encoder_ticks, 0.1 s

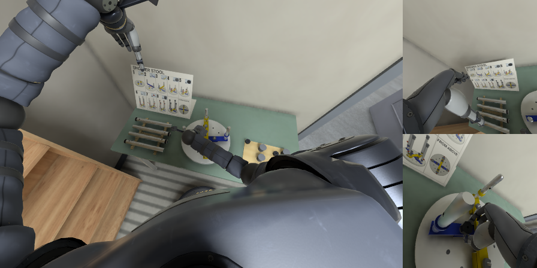R joints 9 4 -36 82 -29 -82 85, 474 -131 72, 0 0 -100, 69 -72 0, 14, tips 12 27 124, 16 67 125, 7 45 62, -10 43 56, -22 41 51. L joints 87 17 -67 91 52 -97 63, 603 24 540, 0 0 -100, -100 0 0, 96, tips 15 12 123, 21 -106 124, 4 -106 125, -13 -107 122, -28 -104 102. Torso joints 845. Base. Head -20 62. Camera 110 -22 820, 44 -16 -88, -34 -94 0
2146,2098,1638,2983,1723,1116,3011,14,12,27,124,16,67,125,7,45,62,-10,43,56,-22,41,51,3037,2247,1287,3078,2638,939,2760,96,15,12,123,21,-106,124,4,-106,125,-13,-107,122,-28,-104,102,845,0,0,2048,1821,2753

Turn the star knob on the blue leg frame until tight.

2147,2096,1639,2980,1722,1114,3014,17,12,25,124,16,70,125,7,45,62,-10,43,55,-21,41,52,3037,2247,1287,3078,2638,939,2760,96,15,12,123,21,-106,124,4,-106,125,-13,-107,122,-28,-104,102,845,0,0,2048,1823,2753
